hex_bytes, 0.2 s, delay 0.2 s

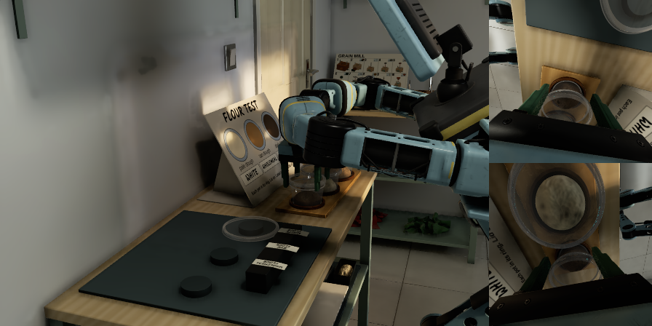R 181 482 1495, -4 99 -12, 91 -1 -41, 79. L 143 484 1409, 4 99 11, -91 -1 41, 79. Base. Camera 1370, -1 28 96, 100 3 0

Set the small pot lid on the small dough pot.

80A80383C8008008004C38067FC83A8008008004C4800800800
